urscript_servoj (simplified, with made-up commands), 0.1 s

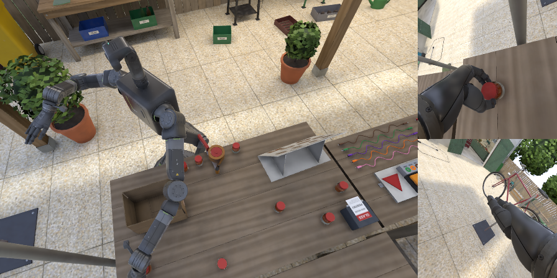R joints 53 61 -30 124 55 -82 39, 470 -268 364, 24 4 -97, 96 13 24, 30, tips 55 104 74, 27 145 96, 5 153 102, -17 140 103, -40 124 85. L joints 55 44 -39 38 63 -63 -17, 563 520 79, -24 0 -97, -97 0 24, 39, tips 15 -19 124, 24 -73 125, 6 -73 125, -10 -41 58, -21 -40 53. Torso joints 378. Base. Camera 325 814 1281, -36 -40 -84, -68 73 -5
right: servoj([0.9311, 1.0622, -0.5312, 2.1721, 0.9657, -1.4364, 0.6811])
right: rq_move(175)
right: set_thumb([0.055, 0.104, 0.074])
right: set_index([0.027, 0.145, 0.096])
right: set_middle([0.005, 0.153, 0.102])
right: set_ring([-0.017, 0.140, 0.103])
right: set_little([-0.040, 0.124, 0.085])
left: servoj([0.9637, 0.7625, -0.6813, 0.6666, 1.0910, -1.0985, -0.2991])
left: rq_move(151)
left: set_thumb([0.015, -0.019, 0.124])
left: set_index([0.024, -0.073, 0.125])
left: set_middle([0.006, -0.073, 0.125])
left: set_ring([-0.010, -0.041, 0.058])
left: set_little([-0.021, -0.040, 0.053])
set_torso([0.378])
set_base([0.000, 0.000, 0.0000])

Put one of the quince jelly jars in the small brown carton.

right: servoj([0.9309, 1.0642, -0.5297, 2.1746, 0.9672, -1.4366, 0.6822])
right: rq_move(174)
right: set_ring([-0.017, 0.145, 0.097])
right: set_little([-0.040, 0.125, 0.084])
left: servoj([0.9761, 0.8665, -0.7180, 0.8935, 1.1148, -1.1940, -0.1642])
left: rq_move(190)
left: set_thumb([0.016, -0.038, 0.120])
left: set_index([0.023, -0.062, 0.123])
left: set_middle([0.006, -0.063, 0.122])
left: set_ring([-0.010, -0.041, 0.057])
left: set_little([-0.021, -0.040, 0.052])
set_base([0.000, 0.000, -0.0005])
